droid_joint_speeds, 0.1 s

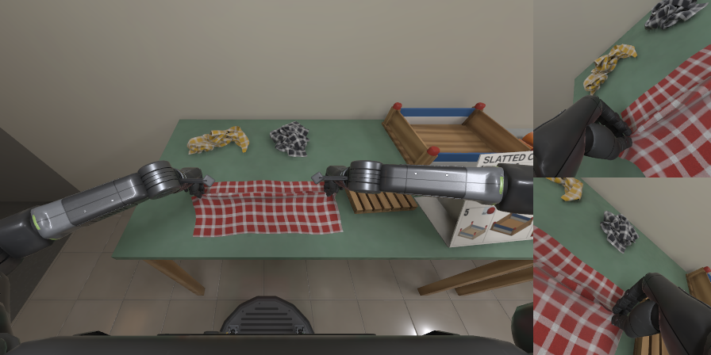R joints 85 53 -110 116 36 -59 83, 459 -210 84, 0 0 -100, 100 0 0, 0, tips 16 36 125, 22 51 126, 6 49 126, -13 47 122, -27 49 110. L joints 51 56 -69 117 33 -70 63, 451 225 83, 0 0 -100, -100 1 0, 0, tips 15 -38 125, 22 -51 126, 5 -49 126, -12 -47 122, -27 -49 109. Torso joints 393. Base. Head 0 50. Camera 69 0 621, 64 0 -77, 0 -100 0

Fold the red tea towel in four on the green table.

[0.12, 0.11, 0.06, 0.18, 0.13, -0.12, -0.07, 1.00, 0.000, 0.000, 0.000, 0.000, 0.000, 0.000, 0.000, 0.000, 0.000, 0.000, 0.000, 0.000, 0.000, 0.000, 0.000, 0.10, 0.05, 0.08, 0.13, 0.15, -0.15, -0.03, 1.00, 0.000, 0.000, 0.000, 0.000, 0.000, 0.000, 0.000, 0.000, 0.000, 0.000, 0.000, 0.000, 0.000, 0.000, 0.000, 0.000, 0.000, 0.000, 0.00, 0.00, 0.00]
